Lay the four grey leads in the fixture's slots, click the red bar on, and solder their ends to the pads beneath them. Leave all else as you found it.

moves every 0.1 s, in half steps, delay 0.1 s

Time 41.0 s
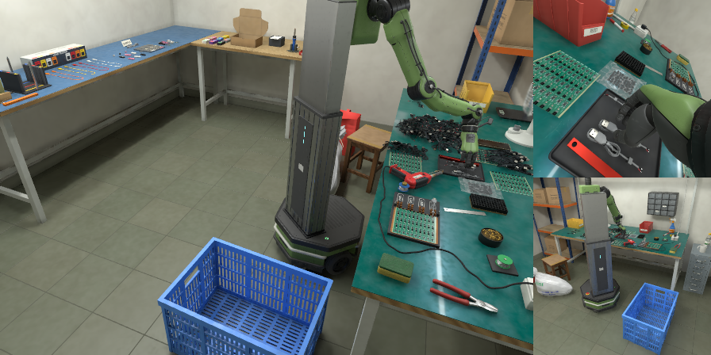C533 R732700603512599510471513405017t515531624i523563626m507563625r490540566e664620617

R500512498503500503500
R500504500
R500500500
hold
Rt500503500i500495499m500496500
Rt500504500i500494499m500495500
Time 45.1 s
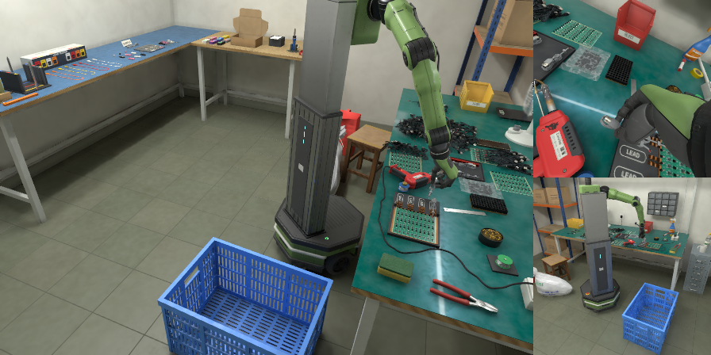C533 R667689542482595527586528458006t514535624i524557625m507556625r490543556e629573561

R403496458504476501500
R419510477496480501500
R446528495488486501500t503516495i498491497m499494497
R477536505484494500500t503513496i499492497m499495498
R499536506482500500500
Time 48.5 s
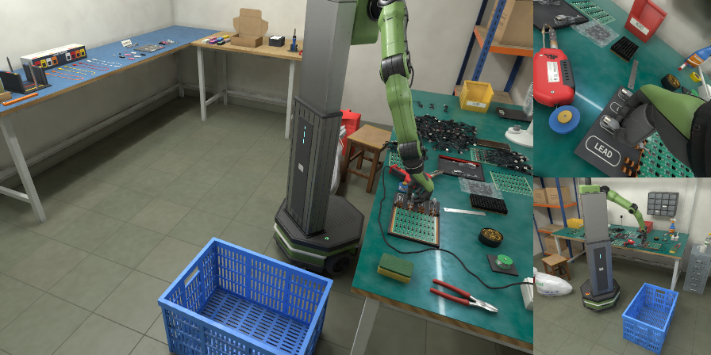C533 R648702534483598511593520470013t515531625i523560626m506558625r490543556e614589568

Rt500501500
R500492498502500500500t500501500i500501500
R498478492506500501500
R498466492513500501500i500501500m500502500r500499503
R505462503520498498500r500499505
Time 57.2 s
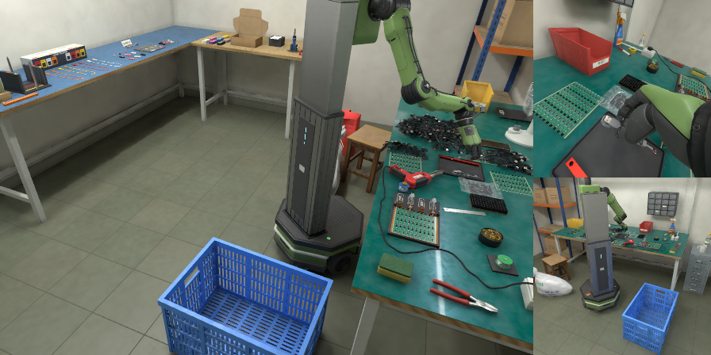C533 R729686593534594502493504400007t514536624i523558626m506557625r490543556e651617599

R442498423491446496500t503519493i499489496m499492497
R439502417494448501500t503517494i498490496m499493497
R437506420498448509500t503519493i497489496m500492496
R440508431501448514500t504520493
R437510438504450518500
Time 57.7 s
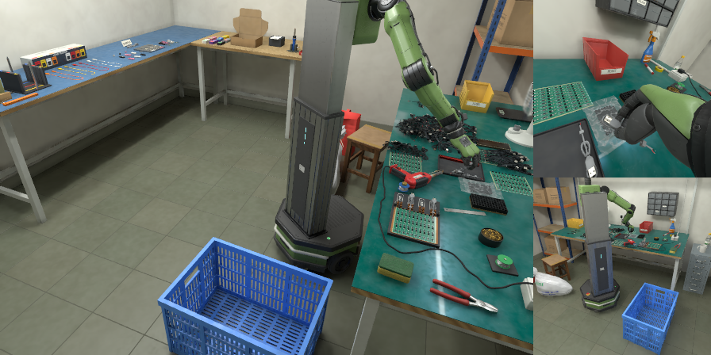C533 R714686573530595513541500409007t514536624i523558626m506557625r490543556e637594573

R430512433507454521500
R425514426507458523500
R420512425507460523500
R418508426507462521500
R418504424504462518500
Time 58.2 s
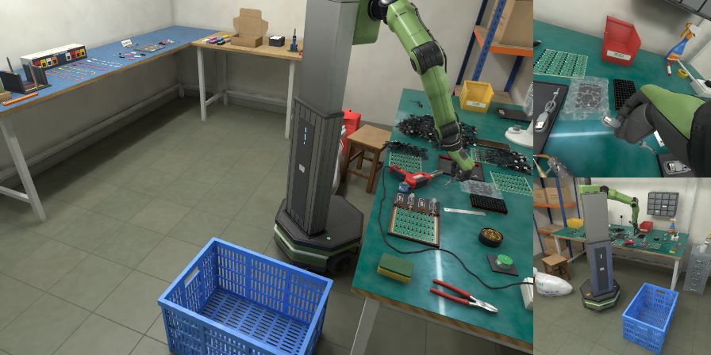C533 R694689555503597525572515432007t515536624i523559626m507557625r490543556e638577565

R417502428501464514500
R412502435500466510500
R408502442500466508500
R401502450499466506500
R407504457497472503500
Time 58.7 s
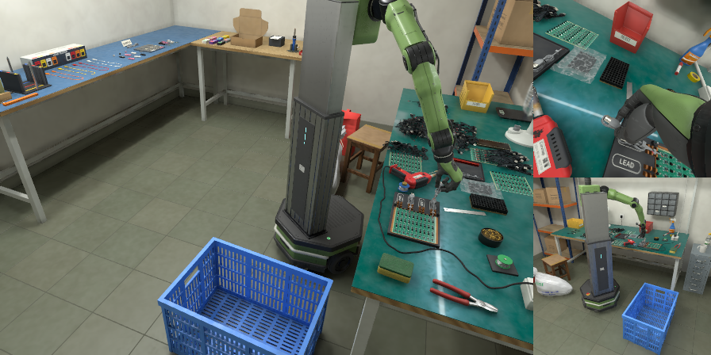C533 R670690538485596524588525458007t515536624i523559626m507557625r490543556e631577564

R422508460494482501500
R451516472491490498500
R484528491494498491500t502517494i499490496m499494497
R503530505496500491500t502514495i499491497m499495498
hold
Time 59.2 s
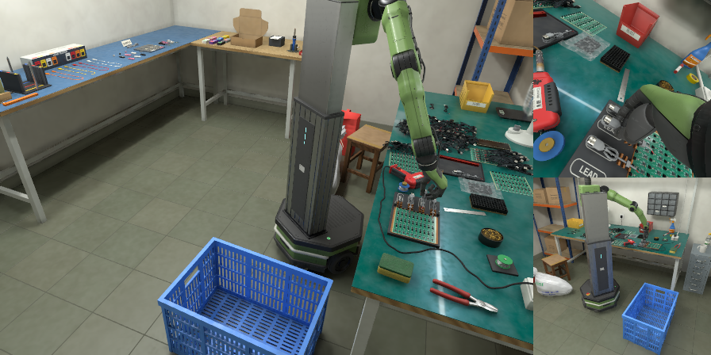C533 R657695531485597518593520468007t515536624i524559626m507557625r490543556e622585567

hold
hold
R500500500
hold
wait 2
R500506500503498493500
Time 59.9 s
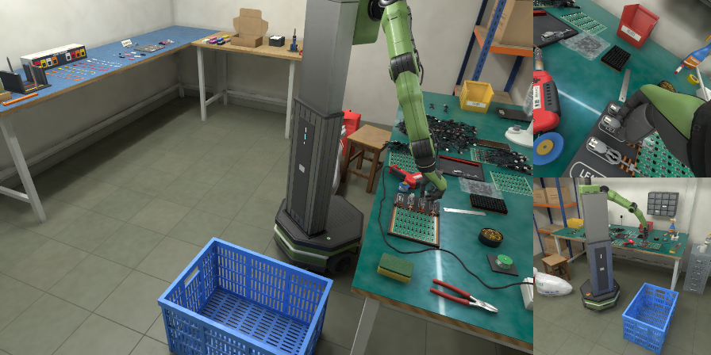C533 R657696531486598517593519468007t515536624i524559626m506557625r490543556e622588568

R498514500502498489500
R498516502500498492500
R498512502499498494500
R498512502499500494500
R498512500499500494500
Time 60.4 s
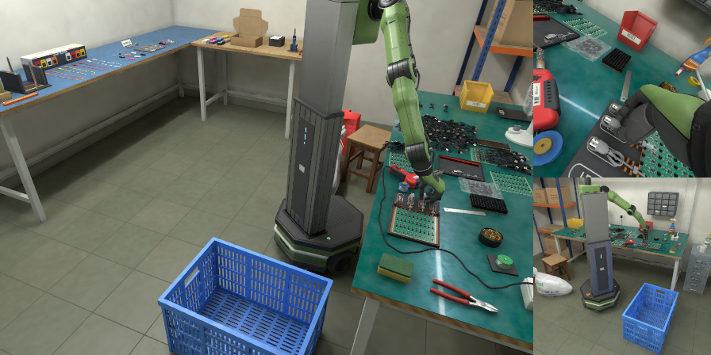C533 R657699531492598517594513470007t515536624i524559626m506557625r490543556e622594572

R500512500497500495500
R498512500497500495500
R498508502
Rt502515495
Rt502517494i498490496m500494497
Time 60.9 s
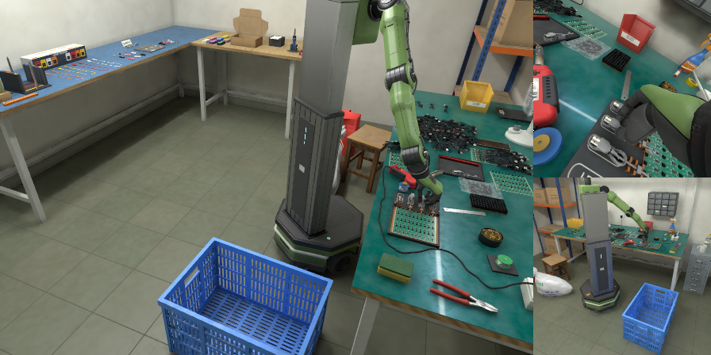C533 R657702531496599516595509469007t515535624i524559626m506557625r490543556e624600576

Rt502519493i498489496
Rt502520493i498488496m499493497
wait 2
Rt501510497i499494498m500496498
Rt501500500i500500499m501500500
Rt500499500i500502500m501502500
Rt500498500i500503500m500503500
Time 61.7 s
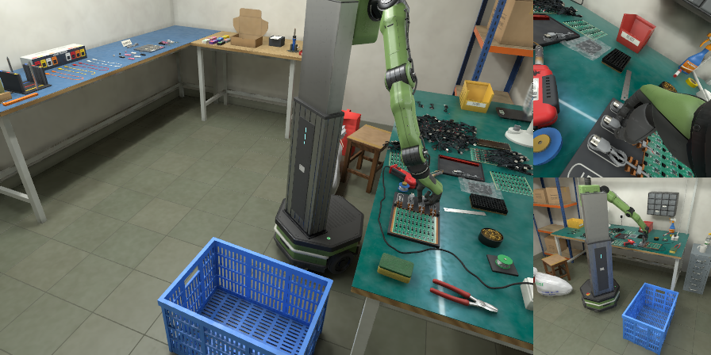C533 R657702531496599516595509469008t515535625i524559626m506557625r490543556e624600576

Rt500497500i500503500m500504500
Rm500504500
Rm500505501
Rm500506501
R502492500504500501500m500507502
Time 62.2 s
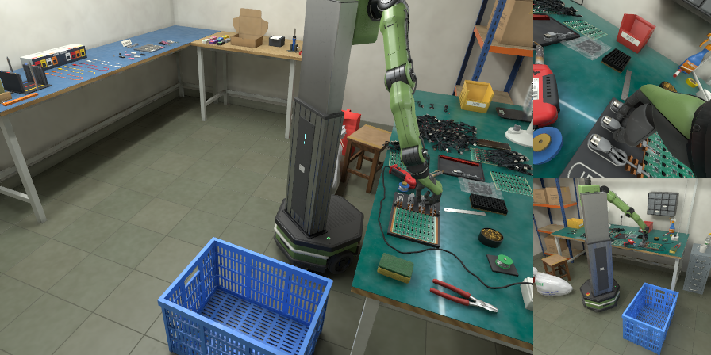C533 R657702531496599516595508469014t515531625i524563626m507557624r490543556e624600576

R502476498510500500500
R503460495518498496500m500507502
R503448497521498495500
R500448500521498495500m500499500r500498504
R498456498518498496500r500499505
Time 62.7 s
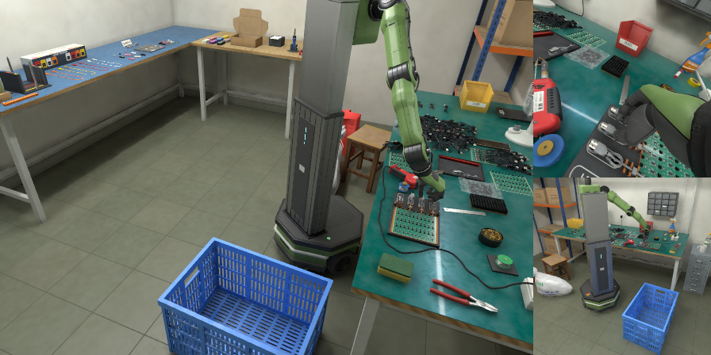C533 R657695531498597526595510471018t515531625i524563626m506565626r490543556e624597574

R498472498511500495500r500499505
R498488500r500499505
Rr500499505
Rr500499504
hold
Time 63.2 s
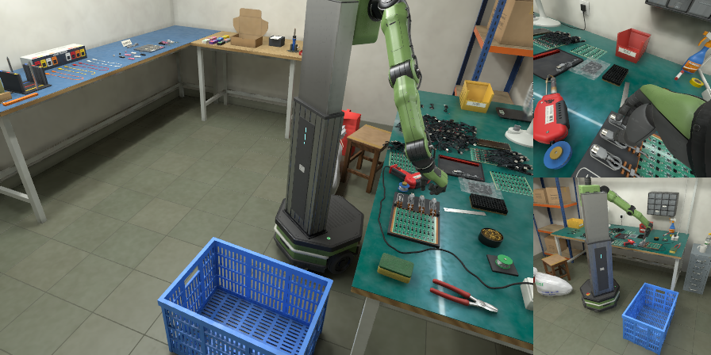C533 R657688531501594534596509472017t515531625i524563626m506563625r490541564e625596573

B500500504
B500500514
B500500530
R504498501 B500500545
B500500558
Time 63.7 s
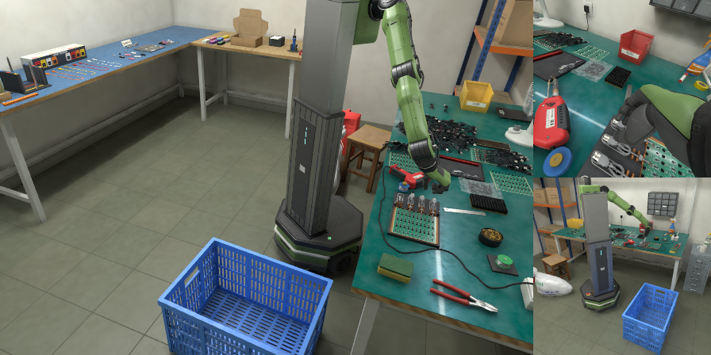C533 R662688533499594534597509476017t515531625i524563626m506563625r490540566e629596574

R505500503 B500500567
B500500573
B500500574
B500500572
B500500566
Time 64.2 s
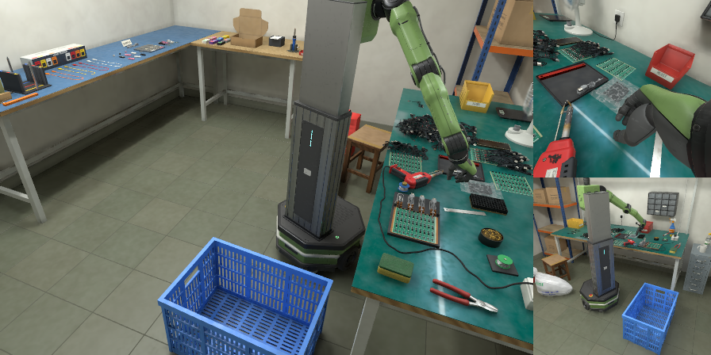C533 R694688555491594533600509500017t515531625i524563626m506563625r490540566e651596586

B500500556
B500500544
R498498498 B500500530
R497498497 B500500514
hold
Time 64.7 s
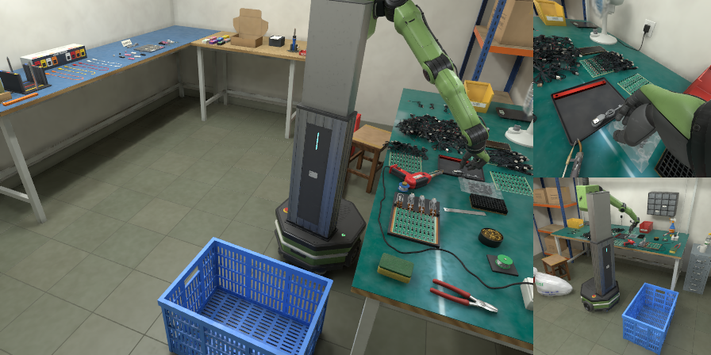C533 R714688577485594531598510519017t515531625i524563626m506563625r490540566e667595599

R498500498500500500500
hold
hold
hold
R506492507497488497500
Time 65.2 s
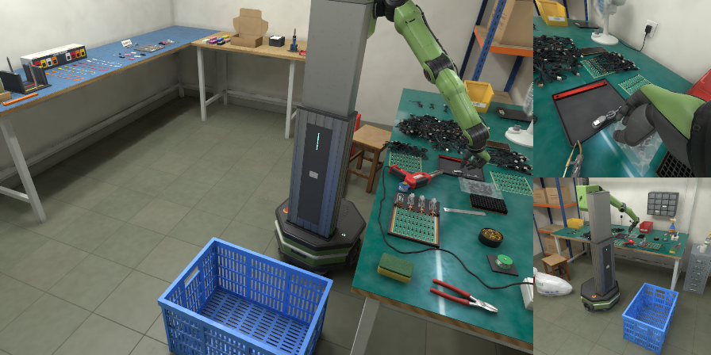C533 R715688577485594530598510519017t515531625i524563626m506563625r490540566e667595599

R511482514497472495500
R517470523494458491500
R520464526494448489500
R521462528493444487500
R517460529495444487500
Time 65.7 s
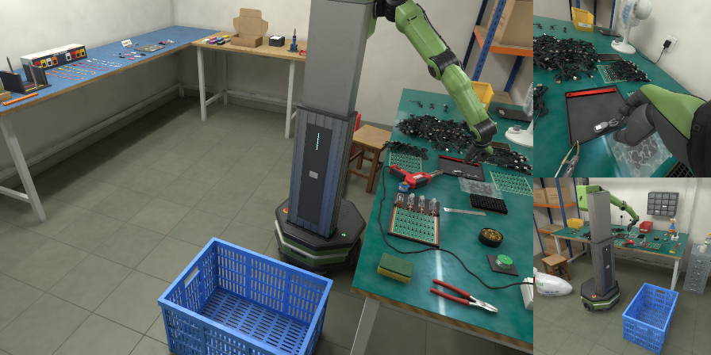C533 R718683581483596522589505545017t515531625i524563626m506563625r490540566e670590597

R512460528495444489500
R510460527495442489500
R508462527495444489500
R506464525498446490500
R503470522499458494500
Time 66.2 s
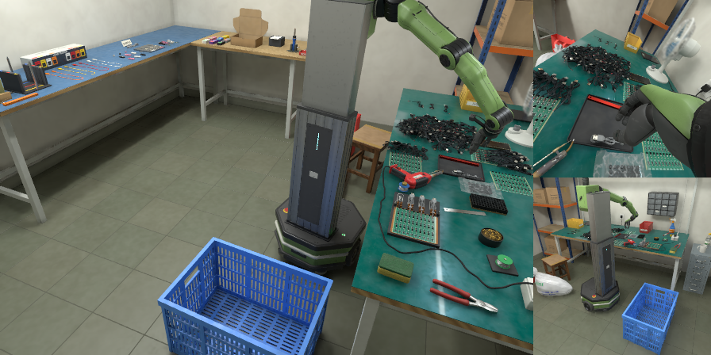C533 R721673587486599509556500583017t515531625i524563626m506563625r490540566e677579596

R499478515500470498500
R498488509500484498500
R498496502
hold
hold
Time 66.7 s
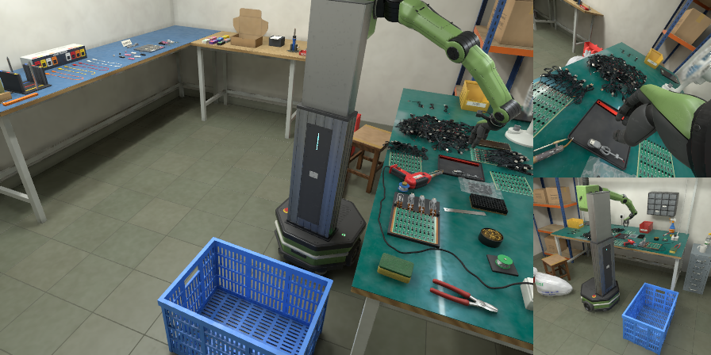C533 R722669590488599505534499594017t515531625i524563626m506563625r490540566e681574596

hold
R500508500e500510500
R500524500e500524500
R500540500e500538500
R500552500e498546500
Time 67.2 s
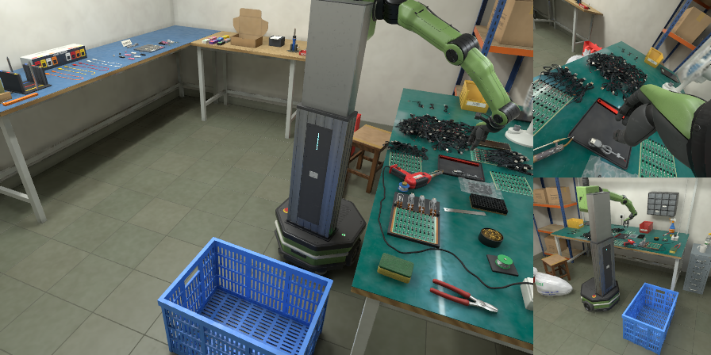C533 R722672590488599505534500594017t515531625i524563626m506563625r490540566e681576596

R500556500e498550498
R502554500e498548498
R502550500e500546500
R502548500e500546500
R502542500e500544500
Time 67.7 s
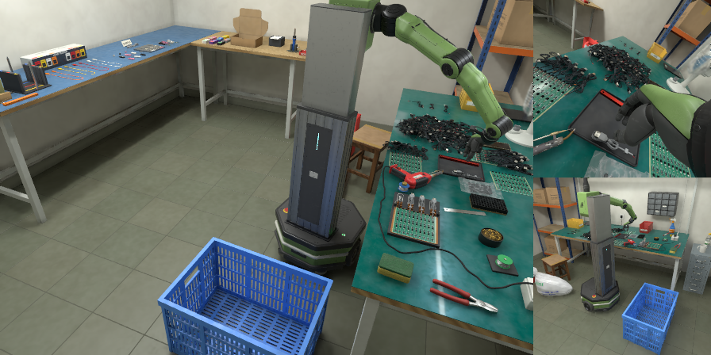C533 R722686590489599504535500594017t515531625i524563626m506563625r490540566e681589596

R502532498e504540501
hold
hold
R498498502
hold
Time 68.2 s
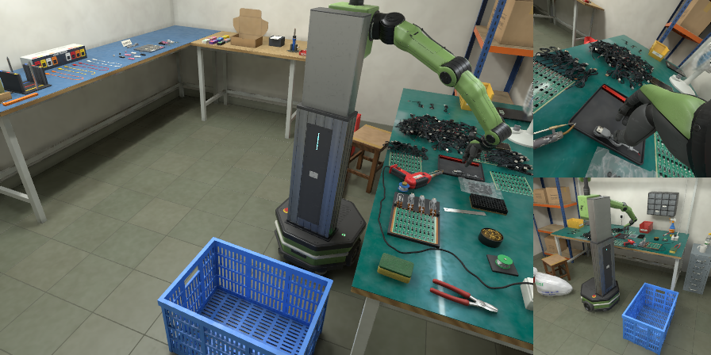C533 R722691590488599505534499594017t515531625i524563626m506563625r490540566e681596596

hold
hold
hold
hold
R496518499497502495500
R494538499495502487500
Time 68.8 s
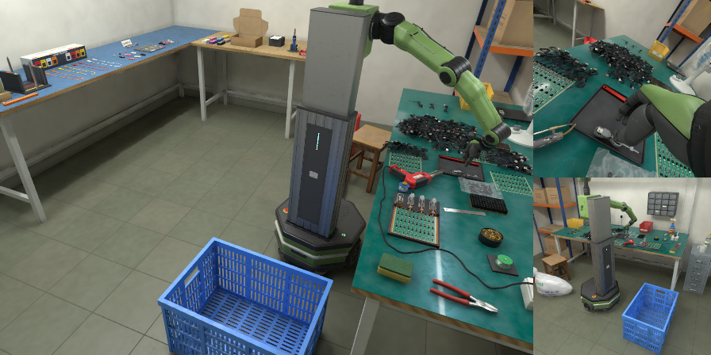C533 R722691590488599505534499594017t515531625i524563626m506563625r490540566e681596596

R494546499495502485500
R496542501495502485500
R498534502495500487500
R498526502496500491500
R501518506496500493500
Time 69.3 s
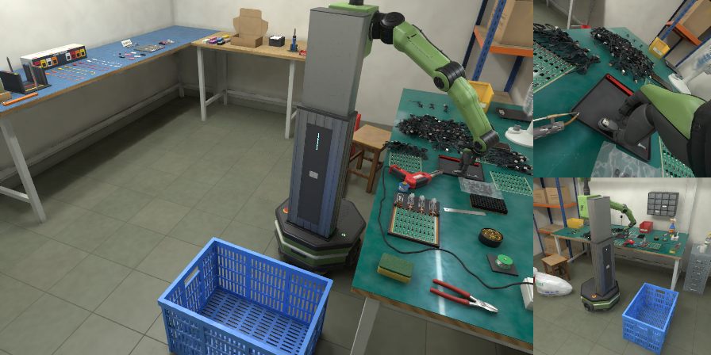C533 R721701590500600501536499593017t515531625i524563626m506563625r490540566e677601595

R502514510
R502514510500500498500
hold
Rt500502500
Rt499503500
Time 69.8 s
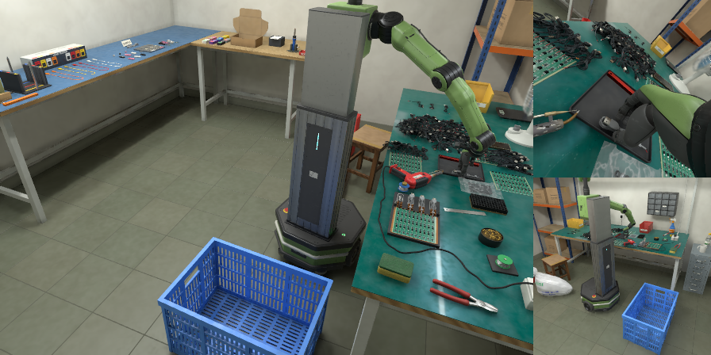C533 R722702591503600497536502593019t516529625i524563626m506563625r490540566e676602595

hold
R500514510506500499500t498503500
R503514514507500496500
R503520516507500494500
R501526514t498506499
R501526512505500495500t497507499
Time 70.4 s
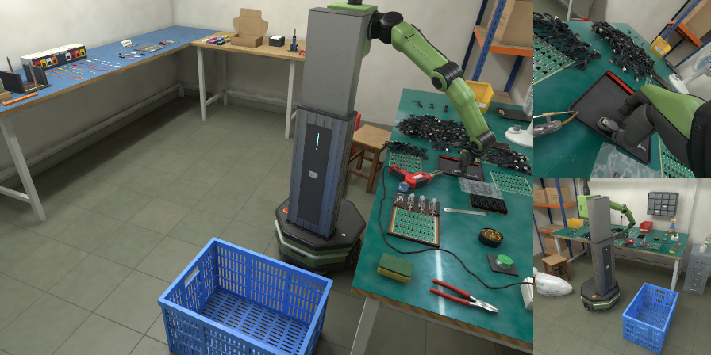C533 R722702591504600497536501593021t517527625i524563626m506563625r490540566e677602596

Rt497509499
R502526510t497510499
hold
R509510496500500502500m500501500
Rt496510498
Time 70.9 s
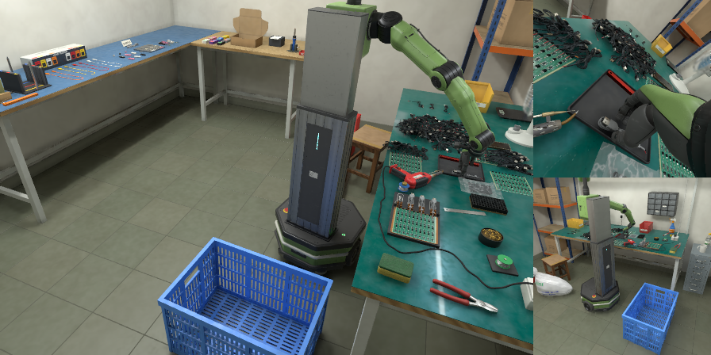C533 R722702591505600495536503593021t517527625i524563626m506563625r490540566e677602595

hold
Rt500499500
R494494499t501497500i500502500
Rt501496501i500501500
Rt501503501i500495500m500495500
